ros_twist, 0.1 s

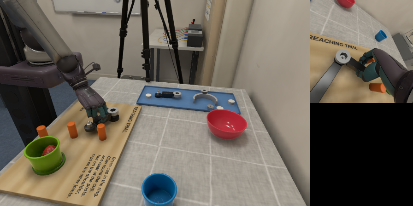R 350 -147 59, 1 0 -100, 89 -46 1, 20, tips 16 28 124, 23 63 125, 7 63 125, -10 43 56, -22 42 51. Base. Camera 664 -700 498, -14 84 -52, 98 17 1

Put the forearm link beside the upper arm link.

twist: {linear: {x: 0.001, y: -0.001, z: -0.022}, angular: {x: 0.00, y: 0.00, z: 0.00}}
gripper: {position: 0.005}
thumb: {thumb_x: 0.000, thumb_y: 0.000, thumb_z: 0.000}
index: {index_x: 0.000, index_y: 0.000, index_z: 0.000}
middle: {middle_x: 0.000, middle_y: 0.000, middle_z: 0.000}
ring: {ring_x: 0.000, ring_y: 0.000, ring_z: 0.000}
little: {little_x: 0.000, little_y: 0.000, little_z: 0.000}
cmd_vel: {linear: {x: 0.000, y: 0.000}, angular: {z: 0.00}}
